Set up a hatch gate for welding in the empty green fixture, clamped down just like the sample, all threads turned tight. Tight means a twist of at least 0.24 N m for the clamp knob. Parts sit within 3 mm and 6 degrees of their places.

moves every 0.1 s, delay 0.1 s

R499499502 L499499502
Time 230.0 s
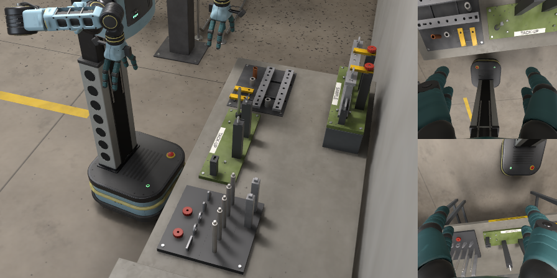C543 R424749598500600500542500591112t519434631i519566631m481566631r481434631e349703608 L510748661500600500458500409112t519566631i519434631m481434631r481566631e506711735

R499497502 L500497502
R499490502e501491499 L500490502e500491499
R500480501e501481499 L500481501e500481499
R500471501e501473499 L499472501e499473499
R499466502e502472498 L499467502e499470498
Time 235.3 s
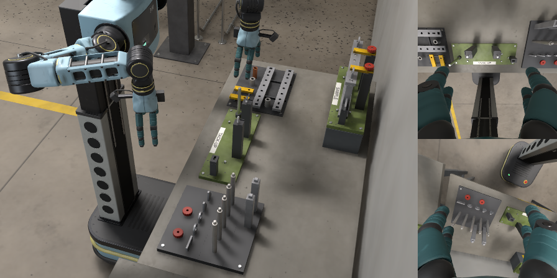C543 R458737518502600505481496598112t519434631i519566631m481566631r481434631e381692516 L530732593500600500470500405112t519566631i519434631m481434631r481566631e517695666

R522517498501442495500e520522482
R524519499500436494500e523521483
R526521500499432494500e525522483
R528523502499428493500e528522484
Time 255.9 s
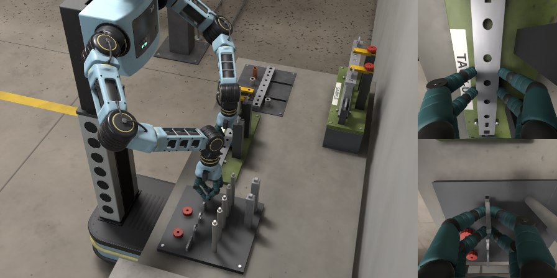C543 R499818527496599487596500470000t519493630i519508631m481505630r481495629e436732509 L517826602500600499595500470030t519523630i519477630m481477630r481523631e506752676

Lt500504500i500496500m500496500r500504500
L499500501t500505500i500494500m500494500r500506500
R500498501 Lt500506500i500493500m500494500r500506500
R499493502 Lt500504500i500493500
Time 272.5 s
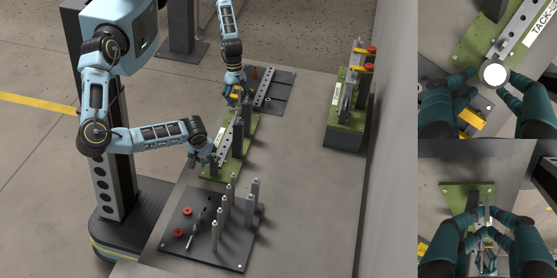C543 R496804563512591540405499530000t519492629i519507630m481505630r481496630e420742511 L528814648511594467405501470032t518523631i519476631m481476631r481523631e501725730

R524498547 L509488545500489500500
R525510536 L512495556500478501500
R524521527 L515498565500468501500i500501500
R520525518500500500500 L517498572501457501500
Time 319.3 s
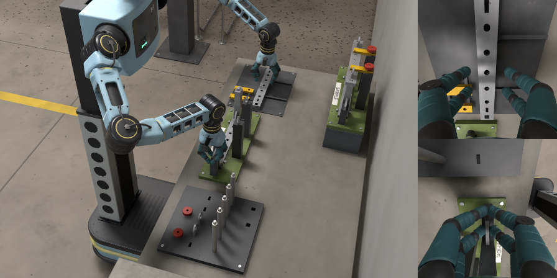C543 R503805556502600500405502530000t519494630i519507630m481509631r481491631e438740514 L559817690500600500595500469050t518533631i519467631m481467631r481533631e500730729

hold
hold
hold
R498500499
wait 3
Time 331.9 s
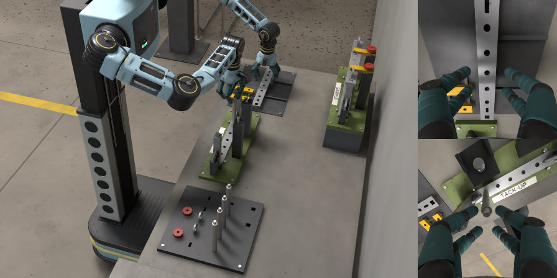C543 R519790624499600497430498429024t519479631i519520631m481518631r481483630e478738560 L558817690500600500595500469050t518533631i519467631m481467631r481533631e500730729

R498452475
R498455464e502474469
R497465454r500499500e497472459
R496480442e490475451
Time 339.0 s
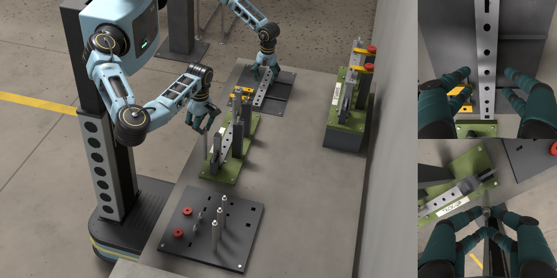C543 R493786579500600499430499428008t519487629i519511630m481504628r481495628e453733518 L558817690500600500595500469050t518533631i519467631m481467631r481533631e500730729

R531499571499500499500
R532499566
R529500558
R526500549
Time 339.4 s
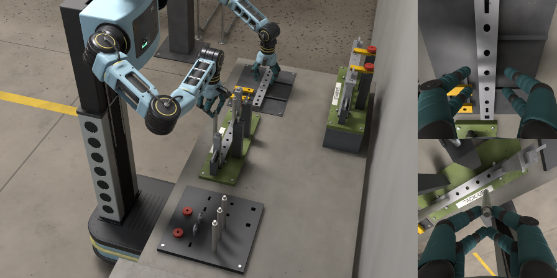C543 R503786601499600498430498428008t519487629i519511630m481504628r481495628e470736536 L559817690500600500595500469050t518533631i519467631m481467631r481533631e500730729

R522502539
R518503530
R514503521
R509502513
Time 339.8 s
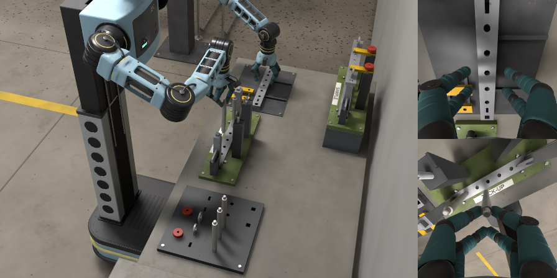C543 R510787614499600498430498428008t519487629i519511630m481504628r481495628e476736547 L558817690500600500595500469050t518533631i519467631m481467631r481533631e500730729

hold
hold
R500499500
hold
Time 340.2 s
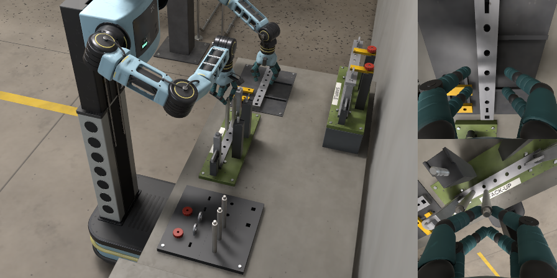C543 R512787616500600498430499428008t519487629i519511630m481504628r481495628e477736549 L558817690500600500595500469050t518533631i519467631m481467631r481533631e500730729

hold
hold
R503499498
R507499497499500500500
R509499496
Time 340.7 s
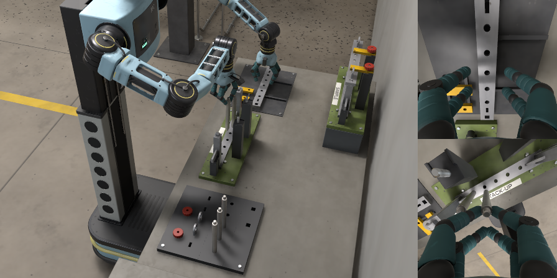C543 R513788616500600498430499428008t519487629i519511630m481504628r481495628e477735550 L558817690500600500595500469050t518533631i519467631m481467631r481533631e500730729

R508500496
R505501497
R502502498
R500505499
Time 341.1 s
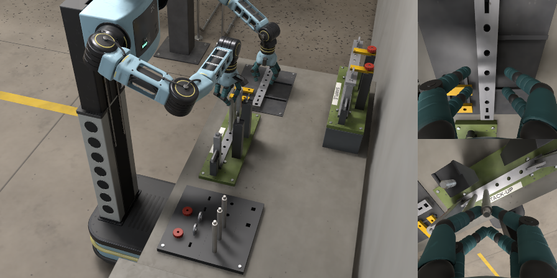C543 R516788615500600497430498428008t519487629i519511630m481504628r481495628e477735550 L559817690500600500595500469050t518533631i519467631m481467631r481533631e500730729

R499507499
R499509500
R499509500
R498508500
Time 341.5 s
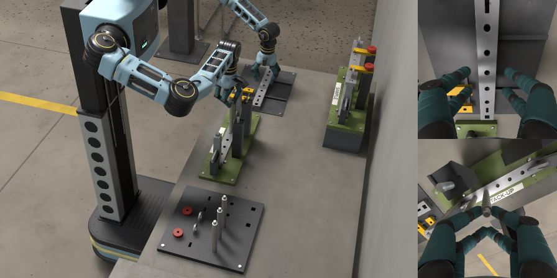C543 R516791615500600497430498428008t519487629i519511630m481504628r481495628e477736551 L558817690500600500595500469050t518533631i519467631m481467631r481533631e500730729

R498505499
R498503499
Rt500523488i500464474r500529478
hold
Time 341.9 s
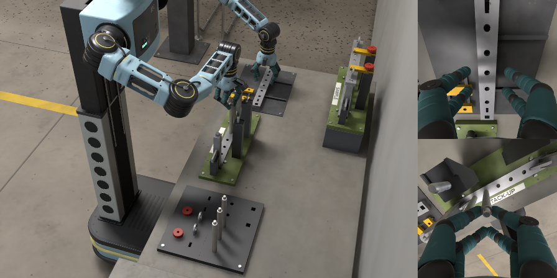C543 R516793615500600497430498428008t519487629i519511630m481504628r481495628e477737551 L558817690500600500595500469050t518533631i519467631m481467631r481533631e500730729

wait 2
Rt500512495i500480490m500484491r500516491
Rt500501500i500501500m500501500r500501500
R499498499t500498500i500502500m500502500r500498500
Rt500496500i500504500m500504500r500496500
Rt500496500r500496500
R499497499
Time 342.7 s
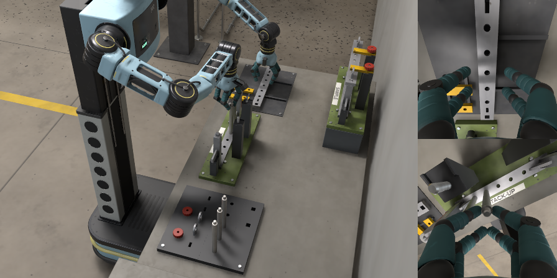C543 R516792615500600497430498428015t519484630i519515630m481508628r481491629e477736551 L558817690500600500595500469050t518533631i519467631m481467631r481533631e500730729

R499488496t500501500i500502500m500505500r500495500
R499477492t500500501i500503500m500508501r500494501
R498462483t500499501i500503501m500509503r500493502
R498453475i500503501r500494502
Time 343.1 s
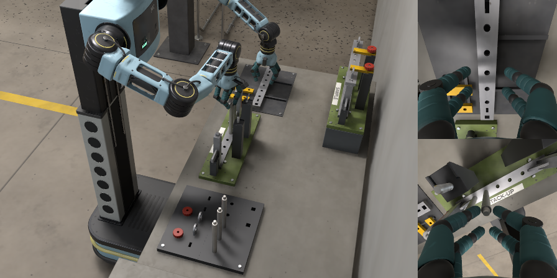C543 R516788614500600497430498428018t519482630i519517630m481513629r481486629e477734548 L558817690500600500595500469050t518533631i519467631m481467631r481533631e500730729

R498458463t500498501m500505502
R497470453t500499500r500497501
R496485441i500501500
R495495431500500501500t500499500
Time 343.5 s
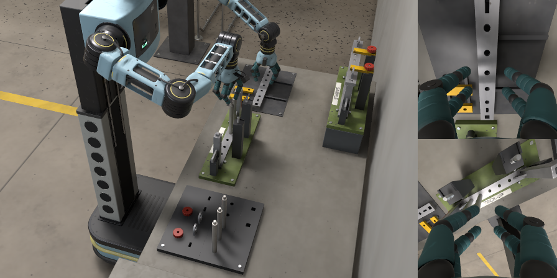C543 R516776603501600498430499428022t519481631i519519631m481519631r481481631e474729538 L558817690500600500595500469050t518533631i519467631m481467631r481533631e500730729

R493501422m500501500r500499500
R492504416
R490505414
R490504413500500500500t500499500i500501500m500501500r500499500
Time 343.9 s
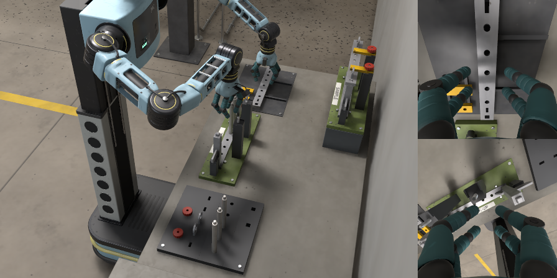C543 R515777579500600498430499429023t519480631i519520631m481520631r481480631e461728522 L558817690500600500595500469050t518533631i519467631m481467631r481533631e500730729

R489504413m500501500
R490504412500500500500i500501500r500499500
R489504412
R490505413
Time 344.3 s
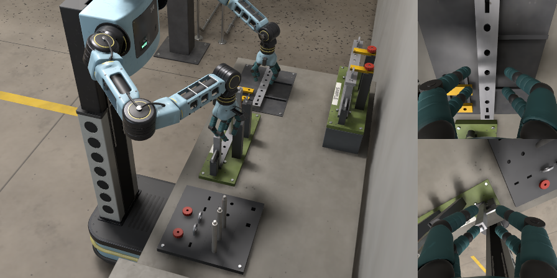C543 R512778552500600499430499428025t519479631i519521631m481521631r481479631e445725511 L558817690500600500595500469050t518533631i519467631m481467631r481533631e500730729

R490505415
R491505419500500500500
R491505427
R492506436500500500500
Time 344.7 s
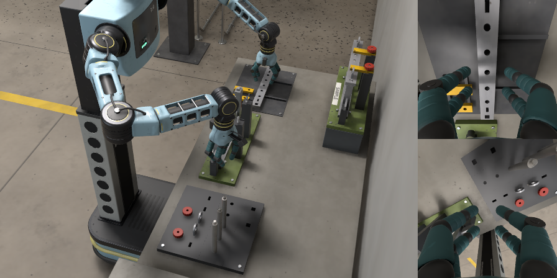C543 R510780525500600500430500428025t519479631i519521631m481521631r481479631e435722506 L558817690500600500595500469050t518533631i519467631m481467631r481533631e500730729

R493509448500500500500
R495513458
R496514470
R497512480
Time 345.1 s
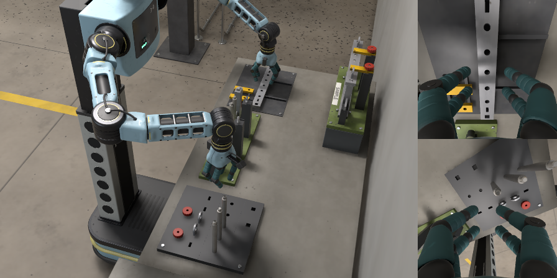C543 R508783509500600500430500428025t519479631i519521631m481521631r481479631e432722506 L558817690500600500595500469050t518533631i519467631m481467631r481533631e500730729

R498507489
hold
hold
hold
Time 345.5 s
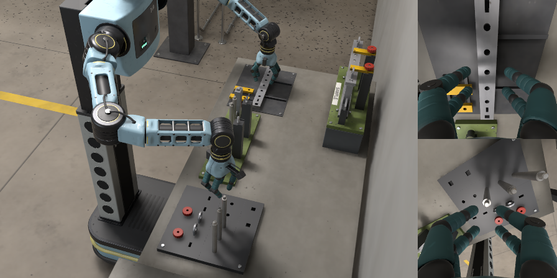C543 R508786505500600500430500428025t519479631i519521631m481521631r481479631e432723506 L558817690500600500595500469050t518533631i519467631m481467631r481533631e500730729

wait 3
R499500501
hold
hold
R500505502501500500500
R500511502
R500518502
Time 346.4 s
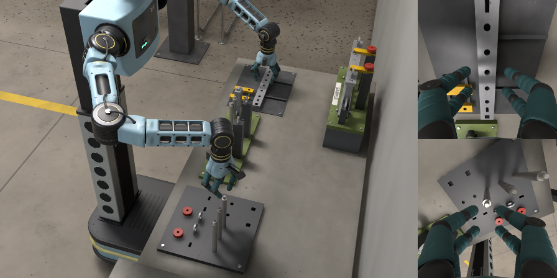C543 R508787505500600500430500428025t519479631i519521631m481521631r481479631e432723506 L558817690500600500595500469050t518533631i519467631m481467631r481533631e500730729

R499520501500500499500
R499519501
R499516501t500506500i500494500m500494500r500506500
R498512501t500504499i500495499m500495499r500505499
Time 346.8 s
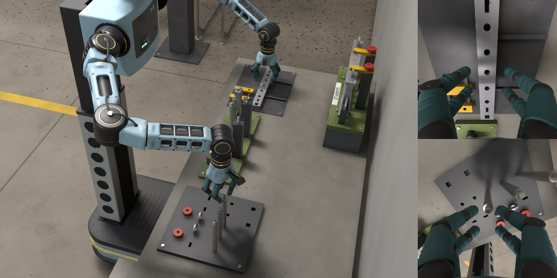C543 R508793505500600501430500428024t519480631i519520631m481520631r481480631e432725506 L558817690500600500595500469050t518533631i519467631m481467631r481533631e500730729

R499508500t500513495i500480492m500480492r500520492
R499504500500500500500t500505500i500495500m500495500r500505500
Rt500498501i500503501
Rm500503504r500498504
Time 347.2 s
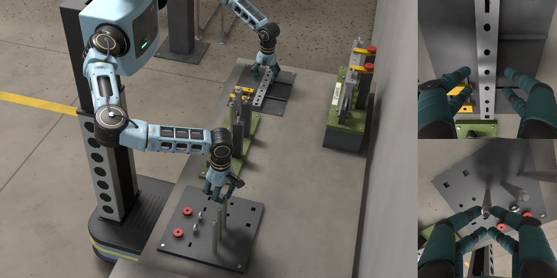C543 R508795505500600500430501428013t519485631i519514631m481510629r481490629e433726506 L558817690500600500595500469050t518533631i519467631m481467631r481533631e500730729

Rt500510496i500483493m500487494r500513494
Rt500523488i500466480m500469480r500531480
Rt500529482i500458469m500462469r500537469
Rt500523487i500466478m500472480r500528480
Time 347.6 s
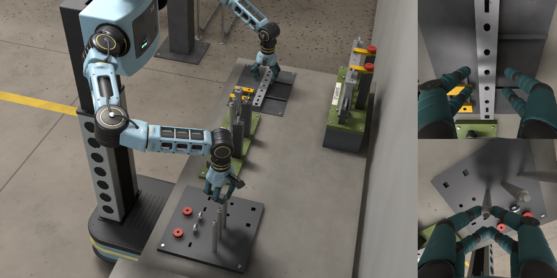C543 R508796505500600501430500428008t519487629i519512630m481505628r481495628e433726507 L558817690500600500595500469050t518533631i519467631m481467631r481533631e500730729

hold
R499495501i500465477m500472480r500528480
R499491501t499523488i500465476m500471479r500528479
R499484501
R499480500t500524487i500463475m500470478r500529478
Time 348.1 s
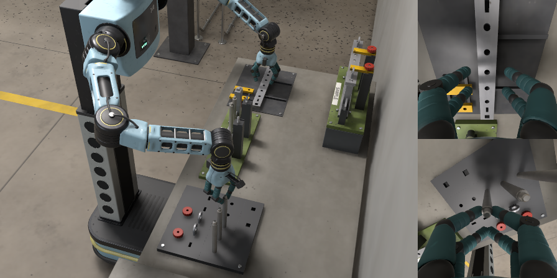C543 R508794505500600501430500428008t519488629i519512630m481505628r481495628e432725506 L558817690500600500595500469050t518533631i519467631m481467631r481533631e500730729

R499482500
Rt500525486i500463473m500469476r500530476
Rr500530477
Rt500524487i500463474m500470477
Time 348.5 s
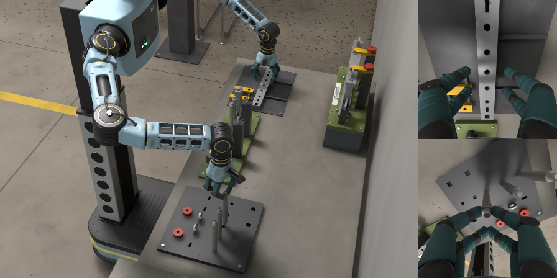C543 R508790505500600500430501428008t519488629i519512630m481505628r481495628e432724506 L558817690500600500595500469050t518533631i519467631m481467631r481533631e500730729

hold
hold
R498497503
R496496507
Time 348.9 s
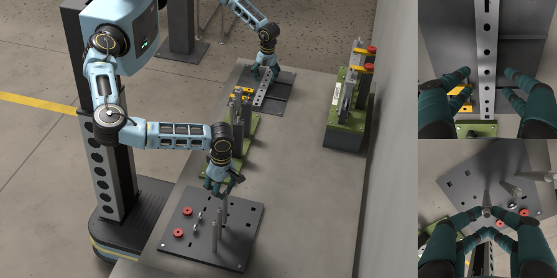C543 R508790505500600501430501428008t519488629i519512630m481505628r481495628e432724506 L558817690500600500595500469050t518533631i519467631m481467631r481533631e500730729

R493494513
R490493520
R487493529
R483494538
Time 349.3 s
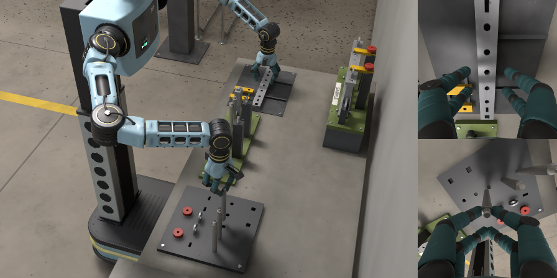C543 R507788509500600500430500428008t519488629i519512630m481505628r481495628e429723505 L558817690500600500595500469050t518533631i519467631m481467631r481533631e500730729

R479495547
R475496556
R472497564
R470497570
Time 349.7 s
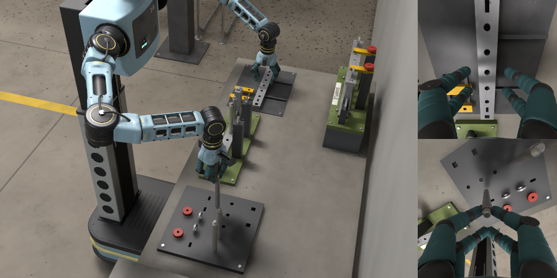C543 R500787524501600500430500428008t519488629i519512630m481505628r481495628e426723505 L558817690500600500595500469050t518533631i519467631m481467631r481533631e500730729

R472497574
R477497575
R484497576500500500500
R492497575e540517513
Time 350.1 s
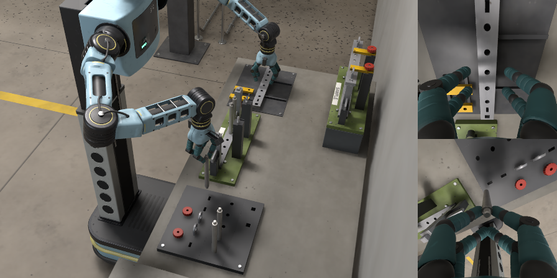C543 R492786546501600500430500428008t519488629i519512630m481505628r481495628e429726506 L558817690500600500595500469050t518533631i519467631m481467631r481533631e500730729

R501496575499500500500
R508496575
R517496574499500500500
R524496573499500499500
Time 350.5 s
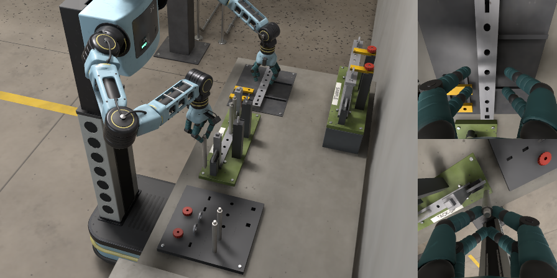C543 R493786570500600499430499429008t519488629i519512630m481505628r481495628e446732513 L558817690500600500595500469050t518533631i519467631m481467631r481533631e500730729

R528497570499500499500
R529498566
R527499558
R524500550
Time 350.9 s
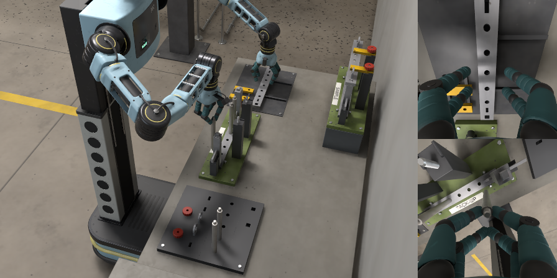C543 R501785591500600497430498429008t519488629i519512630m481505628r481495628e464736529 L559817690500600500595500469050t518533631i519467631m481467631r481533631e500730729

R520502540
R516504531
R512505521
R508504513
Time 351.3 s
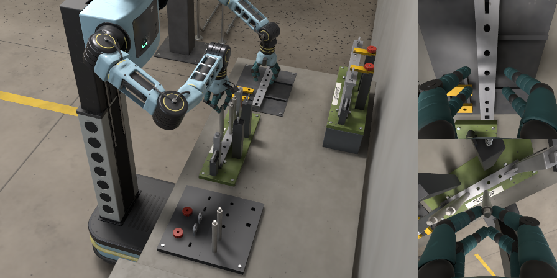C543 R508786604500600497430498429008t519488629i519512630m481505628r481495628e471737540 L558817690500600500595500469050t518533631i519467631m481467631r481533631e500730729

hold
hold
hold
hold
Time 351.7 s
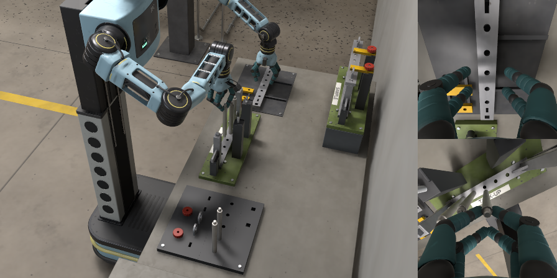C543 R510787607501600497430499429008t519488629i519512630m481505628r481495628e472737541 L558817690500600500595500469050t518533631i519467631m481467631r481533631e500730729

hold
hold
R498499499
R498499498t500523488i499463473r500529478
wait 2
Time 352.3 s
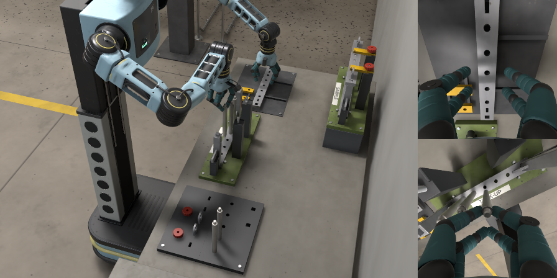C543 R510787607501600497430499429008t519488629i519512630m481505628r481495628e472738541 L558817690500600500595500469050t518533631i519467631m481467631r481533631e500730729

hold
hold
R503499498499500500500
R507499497499500501500
R509499496
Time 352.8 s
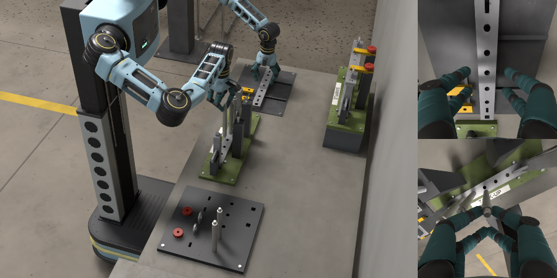C543 R510788606501600497430498429008t519488629i519512630m481505628r481495628e472737541 L558817690500600500595500469050t518533631i519467631m481467631r481533631e500730729

R508500496
R505501497
R502502498
R500505499
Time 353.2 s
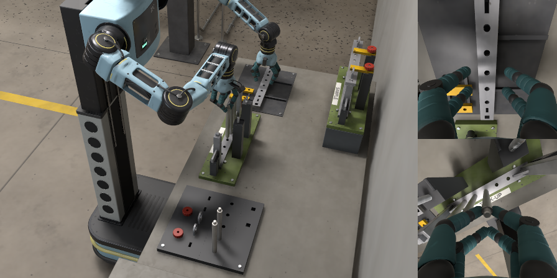C543 R513788606500600497430497429008t519488629i519512630m481505628r481495628e473737542 L559817690500600500595500469050t518533631i519467631m481467631r481533631e500730729

R499507499
R499509499
R499509499
R498507499
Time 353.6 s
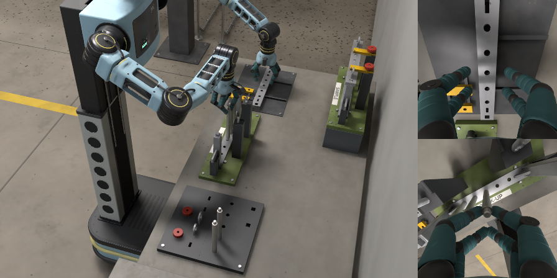C543 R513790605500600497430497429008t519488629i519512630m481505628r481495628e472738542 L558817690500600500595500469050t518533631i519467631m481467631r481533631e500730729

R498505500
hold
hold
R499500499
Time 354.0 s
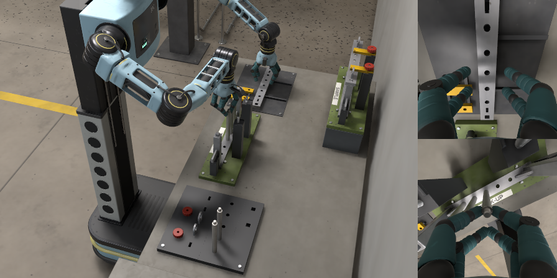C543 R513792606500600497430497429008t519488629i519512630m481505628r481495628e472738542 L558817690500600500595500469050t518533631i519467631m481467631r481533631e500730729

Ri499463472
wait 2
Rt500518492i499470481m500476484r500523484
Rt500506498i500489495m500491496r500509496
Rt500499500i500501500m500501500r500499500
Rt500497500i500503500m500503500r500497500
Rt500496500i500504500m500504500r500496500
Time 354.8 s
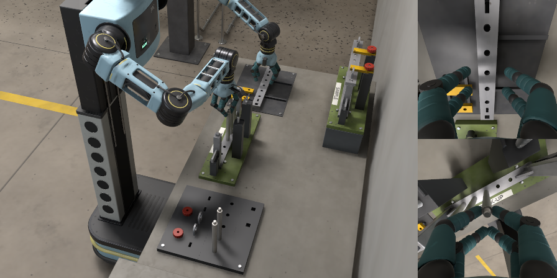C543 R513793605500600497430497429013t519485630i519514630m481507629r481493628e472738542 L558817690500600500595500469050t518533631i519467631m481467631r481533631e500730729

R499497499
R499490497t500499500
R498479494i500502500m500506501r500494501
R498466486t500499501i500502501m500508502r500492502
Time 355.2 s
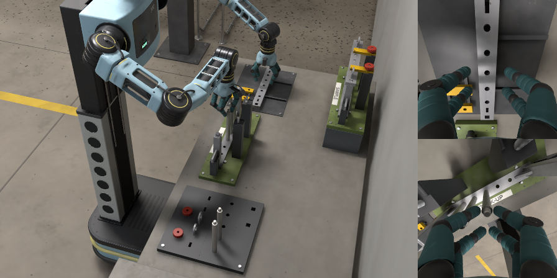C543 R513790605500600496430497429018t519483630i519517630m481511629r481490629e472737542 L558817690500600500595500469050t518533631i519467631m481467631r481533631e500730729

R498457479t500498501i500502501m500508502r500492502
R497463468i500502501m500506502r500494502
R497475459m500504501r500496501
R496489447t500499500
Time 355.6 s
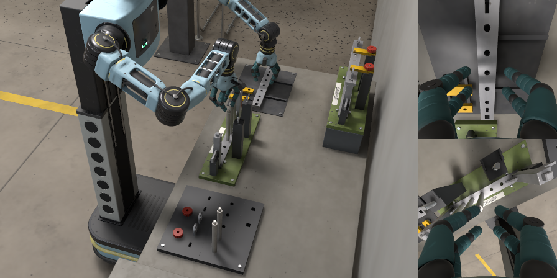C543 R513779597500600497430498429022t519481631i519519631m481518631r481482631e470733535 L558817690500600500595500469050t518533631i519467631m481467631r481533631e500730729

R494498438i500501500
R493503429501500501500r500499500
R492504424m500501500
R491505420
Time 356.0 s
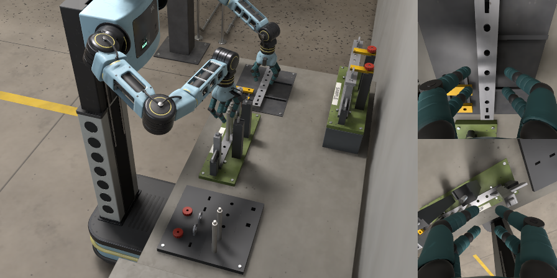C543 R512779576500600498430498429023t519480631i519520631m481520631r481480631e459731522 L558817690500600500595500469050t518533631i519467631m481467631r481533631e500730729

R491504419500500500500t500499500i500501500m500502500r500498500
R490504418m500501500
R490504418i500501500r500499500
R490504418500500500500
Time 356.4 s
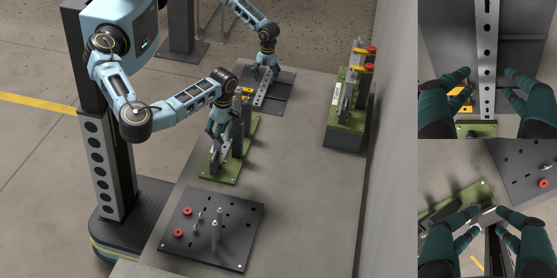C543 R510780551500600499430499428025t519479631i519520631m481521631r481479631e444727511 L558817690500600500595500469050t518533631i519467631m481467631r481533631e500730729

R491504418
R491504419
R490504419500500499500
R490504422
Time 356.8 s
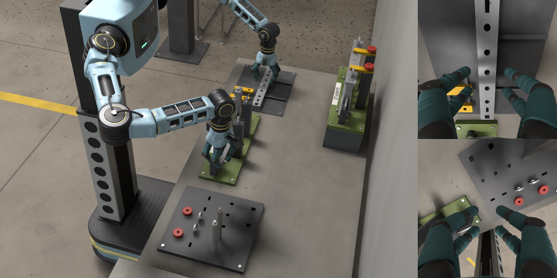C543 R507782525500600499430499428025t519479631i519521631m481521631r481479631e433724506 L558817690500600500595500469050t518533631i519467631m481467631r481533631e500730729

R491504427
R492504435500500500500
R493505444
R494506454
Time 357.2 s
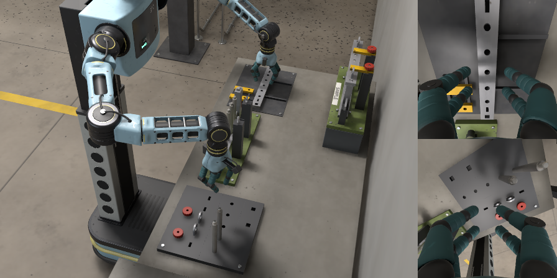C543 R505783503500600500430500428025t519479631i519521631m481521631r481479631e429722505 L558817690500600500595500469050t518533631i519467631m481467631r481533631e500730729

R495506464
R496505475
R497504484
hold
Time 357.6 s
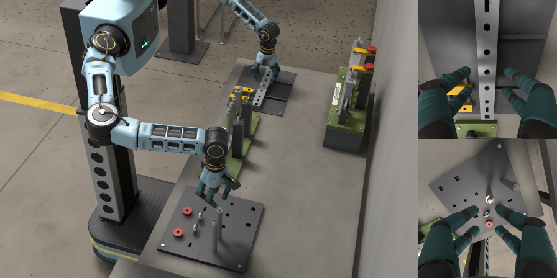C543 R504785494500600500430500428025t519479631i519521631m481521631r481479631e428722505 L558817690500600500595500469050t518533631i519467631m481467631r481533631e500730729

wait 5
R500499501
hold
hold
hold
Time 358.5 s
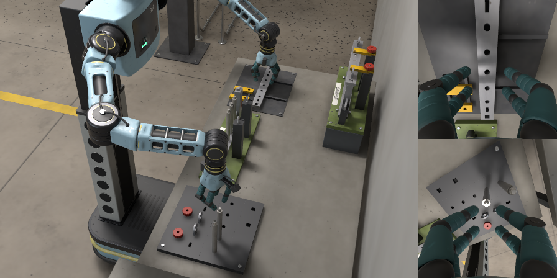C543 R504786493500600500430500428025t519479631i519521631m481521631r481479631e429722505 L558817690500600500595500469050t518533631i519467631m481467631r481533631e500730729

R499506502
R499512502500500499500
R499518502
R499520501
